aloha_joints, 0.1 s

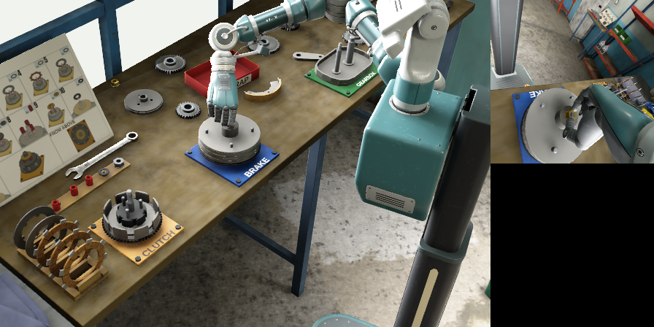R joints 105 42 -115 89 -40 69 94, 499 -98 952, 0 -1 -100, -46 89 -1, 6, tips 19 31 106, 18 61 108, 6 44 70, -10 40 62, -21 39 56. Torso joints 663. Base. Camera -75 1145 2044, 29 -69 -67, -91 -42 3
[1.839, 0.732, -2.011, 1.560, -0.705, 1.203, 1.644, 0.07, 0.019, 0.031, 0.106, 0.018, 0.061, 0.108, 0.006, 0.044, 0.070, -0.010, 0.040, 0.062, -0.021, 0.039, 0.056, 0.663, 0.000, 0.000, 0.000]

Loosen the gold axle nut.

[1.794, 0.578, -1.978, 1.397, -0.715, 1.525, 1.242, 0.00, 0.019, 0.041, 0.101, 0.021, 0.047, 0.101, 0.006, 0.044, 0.067, -0.010, 0.040, 0.059, -0.020, 0.040, 0.054, 0.663, 0.000, 0.000, 0.000]
